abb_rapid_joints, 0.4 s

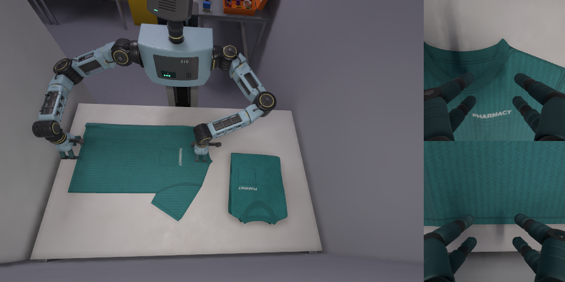R joints 17 71 -15 91 73 -94 6, 431 -489 75, 0 1 -100, 100 -1 0, 53, tips 18 -34 131, 19 35 131, -19 34 131, -19 -34 131. L joints 79 40 -90 107 -100 86 67, 435 119 76, -1 0 -100, 100 0 -1, 52, tips 18 34 131, 19 -34 131, -19 -34 131, -19 35 131. Torso joints 679. Base. Camera 832 81 1056, -43 9 -90, 2 100 9
T_ROB_R: MoveAbsJ [17.5,71.4,-14.7,91.1,72.9,-93.8,6.4], vmax, fine, tool0;
T_ROB_R: g_MoveTo 52.6;
T_ROB_R: Set_thumb [18.3,-34.2,131.0];
T_ROB_R: Set_index [18.6,34.6,131.0];
T_ROB_R: Set_middle [-18.6,34.2,130.8];
T_ROB_R: Set_ring [-18.6,-34.1,131.1];
T_ROB_L: MoveAbsJ [78.9,39.9,-89.7,107.3,-100.0,86.2,67.4], vmax, fine, tool0;
T_ROB_L: g_MoveTo 52.5;
T_ROB_L: Set_thumb [18.5,34.2,130.8];
T_ROB_L: Set_index [18.6,-34.5,131.0];
T_ROB_L: Set_middle [-18.6,-34.3,130.9];
T_ROB_L: Set_ring [-18.6,34.6,130.9];
Set_torso [678.5];
Set_base [0.0,0.0,0.0];

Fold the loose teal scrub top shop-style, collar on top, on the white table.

T_ROB_R: MoveAbsJ [37.8,55.8,-25.1,73.0,59.2,-97.5,-0.5], vmax, fine, tool0;
T_ROB_R: g_MoveTo 52.8;
T_ROB_R: Set_thumb [18.8,-34.1,131.0];
T_ROB_R: Set_index [18.6,34.6,130.9];
T_ROB_R: Set_middle [-18.6,34.7,130.8];
T_ROB_R: Set_ring [-18.6,-34.5,131.0];
T_ROB_L: MoveAbsJ [77.9,32.6,-89.7,89.8,-100.4,83.8,57.5], vmax, fine, tool0;
T_ROB_L: g_MoveTo 51.9;
T_ROB_L: Set_thumb [18.5,34.5,131.0];
T_ROB_L: Set_index [18.6,-34.8,131.2];
T_ROB_L: Set_middle [-18.6,-34.2,131.0];
T_ROB_L: Set_ring [-18.6,34.9,130.9];
Set_base [0.1,0.0,0.0];
